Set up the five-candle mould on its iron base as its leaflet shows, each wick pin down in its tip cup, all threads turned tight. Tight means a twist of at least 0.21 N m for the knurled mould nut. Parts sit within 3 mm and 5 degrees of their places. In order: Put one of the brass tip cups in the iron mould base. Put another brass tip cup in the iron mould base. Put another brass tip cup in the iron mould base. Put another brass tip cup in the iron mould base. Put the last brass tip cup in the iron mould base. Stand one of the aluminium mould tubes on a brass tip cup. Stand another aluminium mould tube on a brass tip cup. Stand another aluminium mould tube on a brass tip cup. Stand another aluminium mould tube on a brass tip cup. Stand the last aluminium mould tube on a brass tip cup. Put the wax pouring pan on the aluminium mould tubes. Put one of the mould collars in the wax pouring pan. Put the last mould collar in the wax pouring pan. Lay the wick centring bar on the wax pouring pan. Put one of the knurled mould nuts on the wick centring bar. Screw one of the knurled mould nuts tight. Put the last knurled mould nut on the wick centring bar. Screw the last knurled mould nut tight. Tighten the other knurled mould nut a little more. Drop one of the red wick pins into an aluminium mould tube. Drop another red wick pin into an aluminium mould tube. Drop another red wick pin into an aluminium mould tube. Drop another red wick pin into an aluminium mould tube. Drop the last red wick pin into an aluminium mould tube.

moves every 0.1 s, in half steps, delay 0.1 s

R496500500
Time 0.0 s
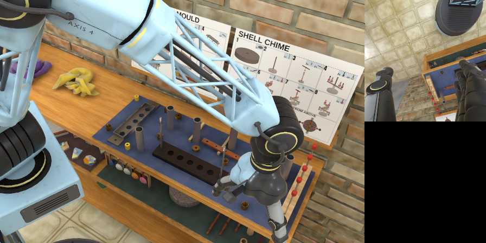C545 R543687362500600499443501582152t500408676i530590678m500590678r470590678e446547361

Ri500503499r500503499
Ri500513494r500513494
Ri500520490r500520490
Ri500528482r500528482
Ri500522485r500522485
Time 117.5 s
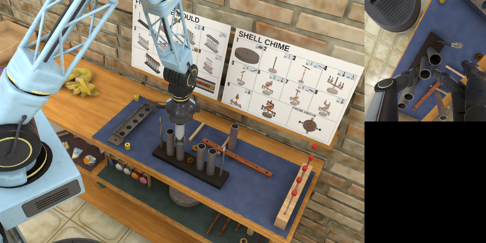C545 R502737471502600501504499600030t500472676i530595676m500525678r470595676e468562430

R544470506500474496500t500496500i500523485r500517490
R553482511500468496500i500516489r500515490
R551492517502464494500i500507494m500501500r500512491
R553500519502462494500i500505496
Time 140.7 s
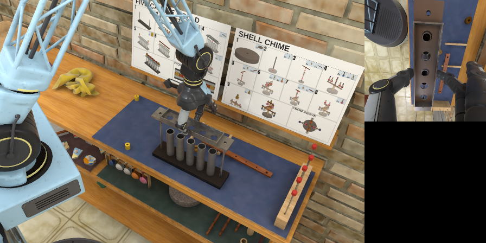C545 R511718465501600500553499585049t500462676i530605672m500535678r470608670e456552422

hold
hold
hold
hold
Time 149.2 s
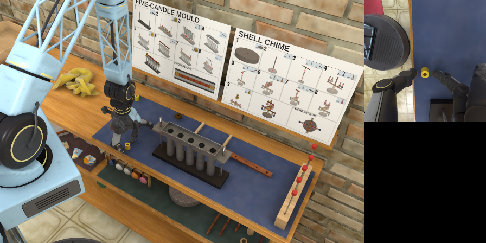C545 R450767486501600500555499584035t500469676i530620661m500527678r470624657e444582480

Rt500503501m500499502
Rt500502501m500501503
Rt500503501
Rt500505500m500495500
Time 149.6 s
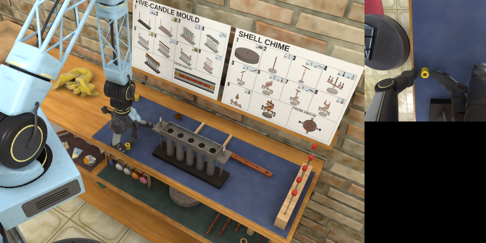C545 R450767486501600500555499584027t500473675i530618662m500523678r470625657e444582480

Rt500504500m500495500
Rt500505500i500506495m500495500
Rt500505500m500495500
Rt500502499i500505496m500496498r500499501
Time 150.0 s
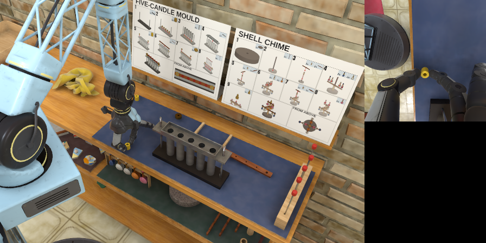C545 R450767486501600500555499584017t500478676i530620662m500518678r470625657e444582480

Rt500504498i500499500m500491496r500496503
R498500500t500506497i500493506m500488495r500493506
R498494500i500493506r500493506
R500484500t500507498i500492506r500492506
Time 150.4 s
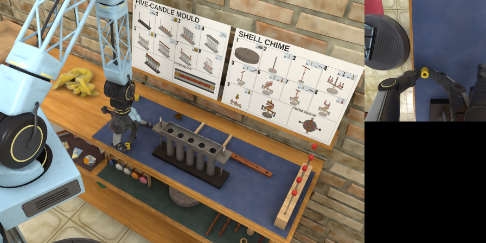C545 R450767486501600500555499584015t500479676i530622659m500517678r470622659e444582480

R504462498i500492506r500492506
R512440497i500492506r500492506
R524420497i500492505r500492505
R536410498i500493505r500492505
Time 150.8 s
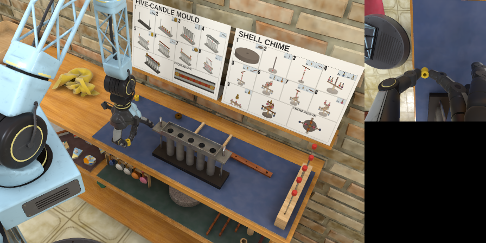C545 R451760486501600500555499584014t500479675i530612667m500517678r470612667e442575474

R544402498i500497502r500493504
R548400496i500496502r500493504
R552402495i500501499r500493503
R556408493
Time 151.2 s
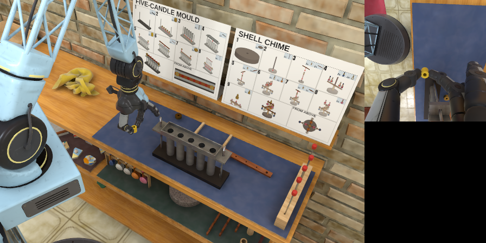C545 R459740486501600501555499584014t500479676i530605672m500517678r470604672e440559455

R564416491r500495502
R572424488r500496502
R573444486
R567466485
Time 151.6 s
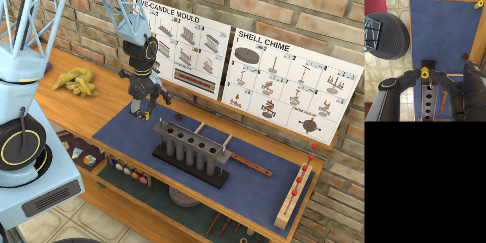C545 R472722484501600501555499584014t500479676i530603674m500517678r470597675e439549438

R549490487
R530504494
R510510497
R502508500500500500500
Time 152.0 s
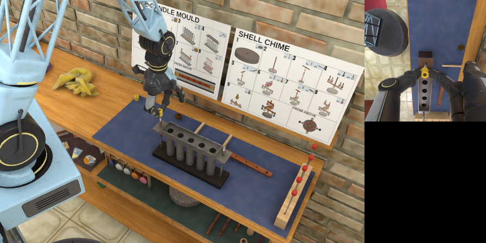C545 R484718482500600500555500584014t500479676i530603673m500517678r470595676e442549433

R498504500
hold
hold
hold
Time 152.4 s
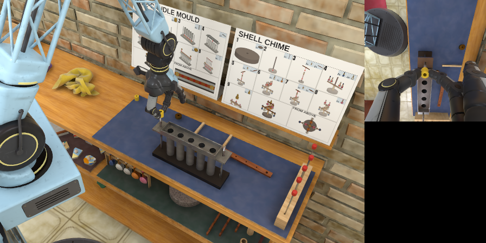C545 R484719482500600500555500584014t500479676i530603673m500517678r470595676e443549434

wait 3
R498502498
R496504498
R496504500
R496506500500500498500
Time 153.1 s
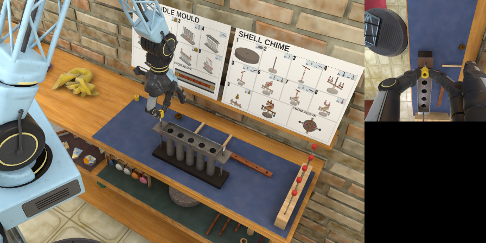C545 R484719482500600500555500584014t500479676i530603673m500517678r470595676e443549434

R496508500
R496508498
R498508498
R498508498
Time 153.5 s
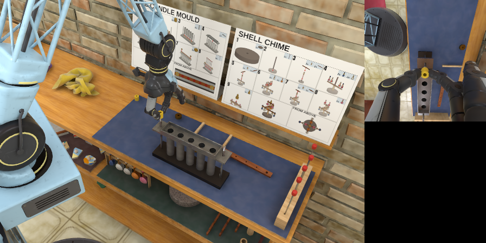C545 R484720482501600500555499584014t500479676i530603673m500517678r470595676e443550435

R498510500
R498512500
R498512500
R498512498
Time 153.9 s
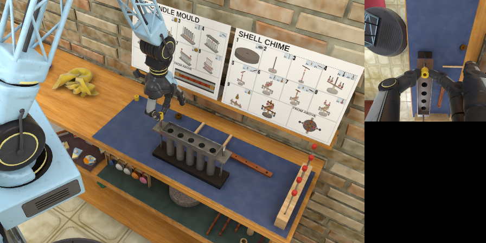C545 R484722482501600500555499584014t500479676i530603673m500517678r470595676e445551436

R498512498
R498512498
R498512500
R498512500
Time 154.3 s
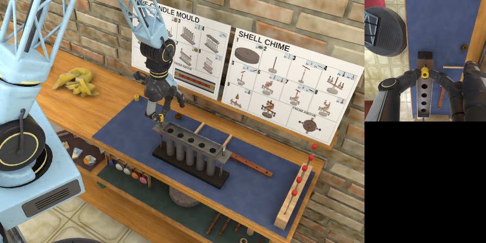C545 R484724482501600500555499584014t500479676i530603673m500517678r470595676e446552438

R498514500
R498514498
R496514498
R498512498
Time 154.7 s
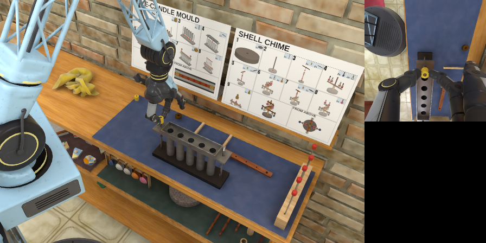C545 R484727482501600500555499584014t500479676i530603673m500517678r470595676e447554439

R498512500
R498512500
R498512500
R498512498
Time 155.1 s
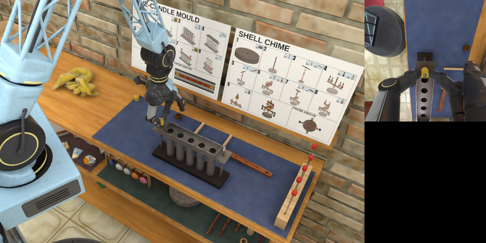C545 R484729482501600500555499584014t500479676i530603673m500517678r470595676e449555441

R498512498
R498512498
R498510500
R498508500
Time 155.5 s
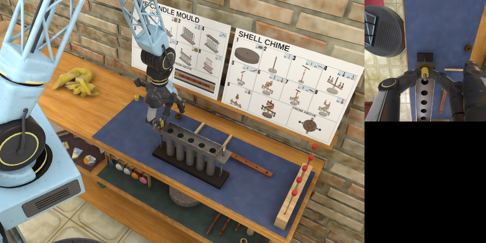C545 R484731482501600500555500584014t500479676i530603673m500517678r470595676e450556442

hold
hold
hold
R498504498t500504499i500503498m500495499
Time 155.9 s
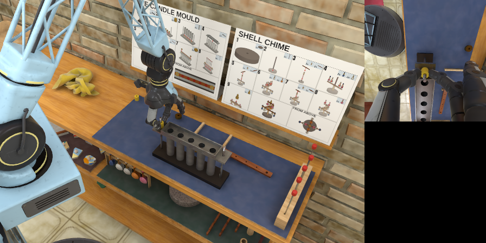C545 R484732482501600500555499584014t500479676i530603673m500517678r470595676e450557443

Rt500499500i500501500m500499500
Rm500501500
R498500500t500499500
R498494500t500499500m500501500
R496484500t500498500m500502500r500502499
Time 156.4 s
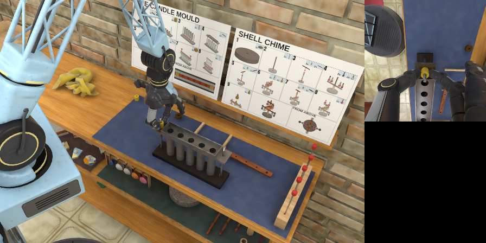C545 R484732482501600500555499584017t500478676i530603673m500518678r470595676e451557443

R494472500500498500500t500494500i500503498m500506500r500505497
R490464505500496498500t500493500i500512492m500508500r500516491
R479472513498488496500t500495500i500513491r500517490
R465488524498480494500i500511492r500516490
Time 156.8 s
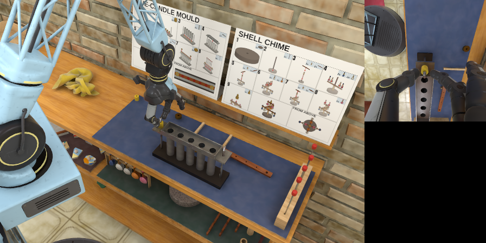C545 R483727483501600500554499584026t500474676i530607671m500523678r470600673e447554440

R456510536496472492500i500507494r500513491
R452524544496468492500i500505496r500510492
R453532552495466490500i500505496r500508494
R457534558495466488500i500505496r500506495
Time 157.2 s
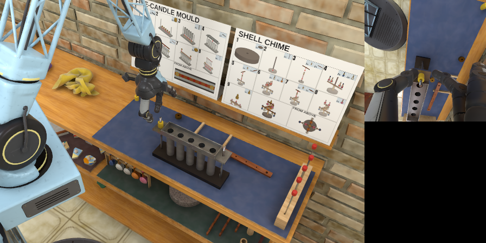C545 R475728489506600499537499593032t500471676i530615665m500527678r470618662e440554447

R461534560497466488500i500505496
R463534560497464488500i500505496
R465534560499464488500i500505495
R463534562499464488500
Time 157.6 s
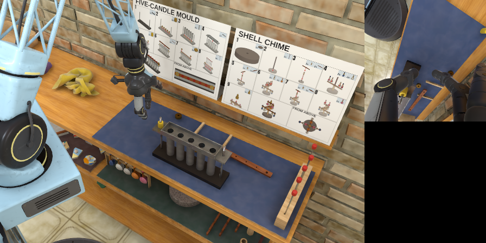C545 R468734502514599499513500599032t500471676i530621661m500527678r470624657e431559461

R463536562499466488500i500504496
R465536562501466488500i500503497
R465536560501464488500i500503497
R467534560503464488500i500503497
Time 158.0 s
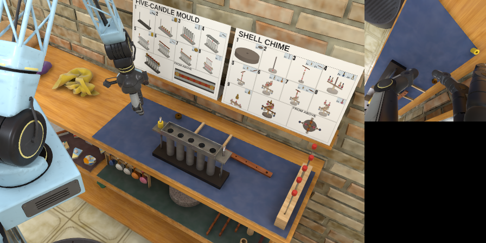C545 R461741515521598502488500599032t500471676i530620661m500527678r470624657e419566474

R467534562503464490500i500503497
R467536562503466490500i500503497
R469536562505466488500i500503497
R469534562505464488500i500506494
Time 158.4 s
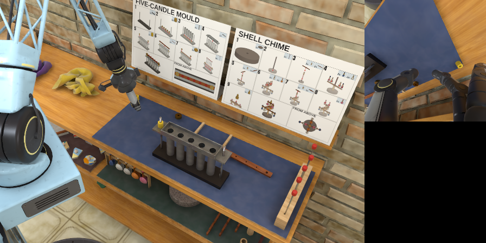C545 R454748528526596510463500593032t500471676i530618663m500527678r470624657e406574485

R471532566507464490500
R479530567507466490500
R490528573508466492500
R496522576508466492500
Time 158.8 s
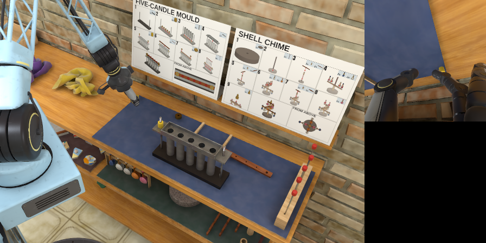C545 R449755542529593521441500581032t500471676i530618662m500527678r470624657e391585494

R510518570508470494500
R511516558508478494500
R510514538506486496500
R505512518
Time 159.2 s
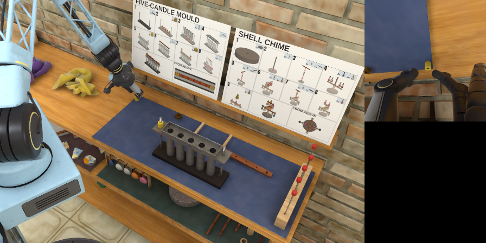C545 R450758557528591530426501567032t500471676i530619662m500527678r470624657e387593499

R504506504502498500500
hold
hold
hold
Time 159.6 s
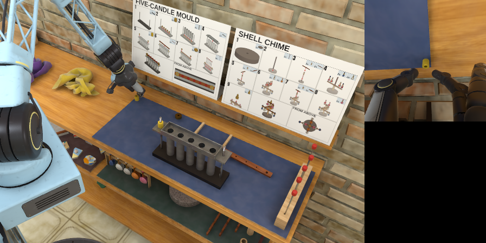C545 R450760560527591532424500565032t500471676i530619662m500527678r470624657e387595500

hold
R498502498
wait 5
R498502496
R498502494
hold
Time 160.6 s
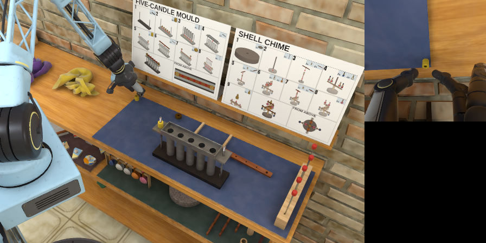C545 R450760560528591532424500565032t500471676i530619662m500527678r470624657e387595500

hold
hold
R498508498
R498516498
R496528498
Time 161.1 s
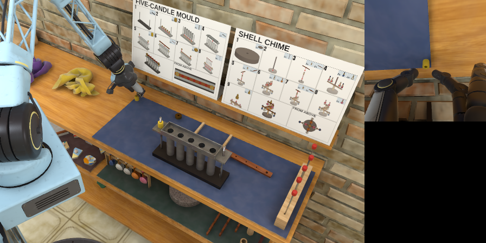C545 R450760559528591532424500565032t500471676i530619662m500527678r470624657e386596500

R496534498
R496530496
R498520496
hold
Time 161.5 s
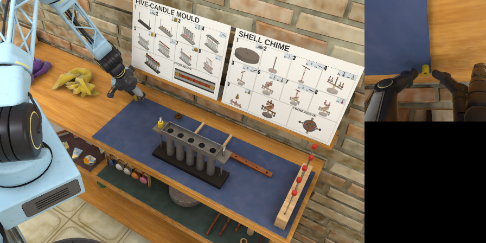C545 R450766559528591532424500565032t500471676i530619662m500527678r470624657e384601503

R498504498
hold
hold
R496502500t500502500m500498500
Rt500505500m500495500
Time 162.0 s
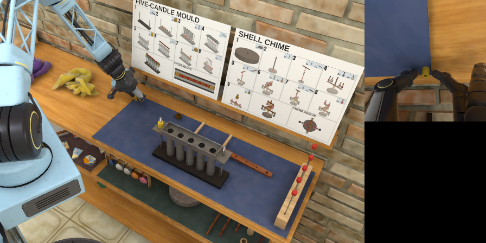C545 R450767559528591532424500565032t500471676i530619662m500527678r470624657e384602504

R496502500
Rt500505500m500495500
Rt500505500m500495500
Rt500505500m500495500
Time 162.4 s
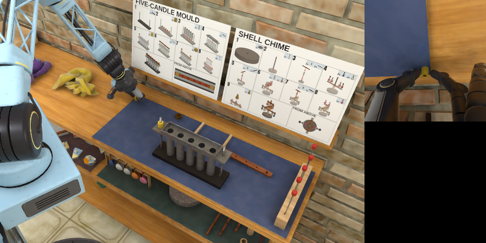C545 R450767560528591532424500565022t500476676i530619662m500521678r470624657e384603504

Rt500505500m500495500
R498500498t500502500m500498500
R498494498t500502499i500505495m500495498r500499501
R500486494t500505498i500502498m500491496r500495504
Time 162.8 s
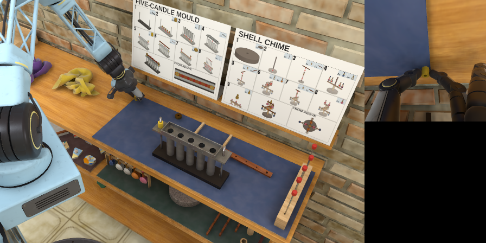C545 R450767560528591532424500565016t500479676i530619662m500519679r470624657e384602504

R501474482500502500500t500507497i500498502m500487495r500493506
R506466464500506500500i500495504r500492506
R513462439500512500500t500508497i500494504r500492506
R522464419500516500500i500494504r500492506
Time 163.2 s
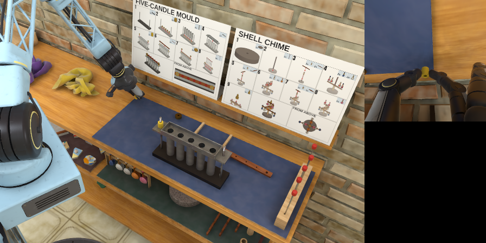C545 R451761555528590532426500567014t500480675i530615665m500517678r470617663e384597501

R531464408500518498500i500494504r500492505
R539462404500520498500t500507498i500492505r500492505
R543458408500522500500r500492505
R552456411498526500500r500492505
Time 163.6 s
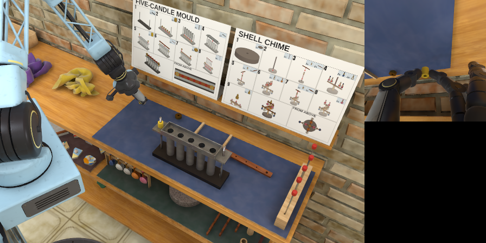C545 R458752537533590529435499576014t500480675i530606671m500517678r470608669e381590496

R556454417498526500500i500496502r500492504
R556454419498526500500r500492504
R562452423498528500500i500497502r500493504
R566452425498530500500i500497501
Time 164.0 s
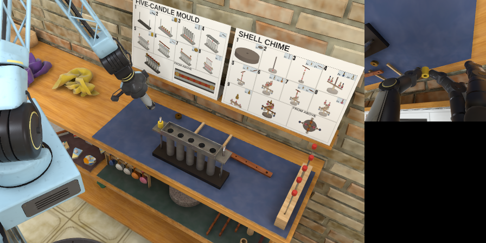C545 R470743520537590522450499587014t500480676i530601674m500518678r470598674e389579490

R568454426498530500500
R570456428498532500500
R573458430498532498500i500497501r500499500
R572462428498534498500i500496502
